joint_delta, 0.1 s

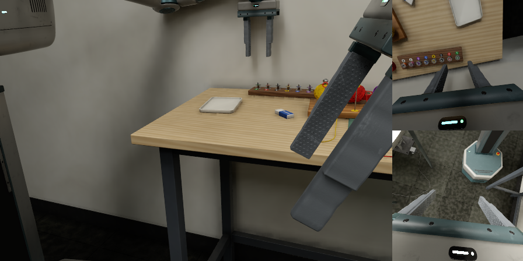R joints 88 37 -97 59 -76 108 -152, 639 -368 142, -47 2 -88, 8 100 -2, 128. L joints 59 64 -50 88 76 -101 90, 594 541 140, 0 0 -100, -95 31 0, 60. Torso joints 717. Base. Camera 593 -671 289, -18 93 -33, 98 17 -6

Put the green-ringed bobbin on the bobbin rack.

L507500502500503490501500 B500500500
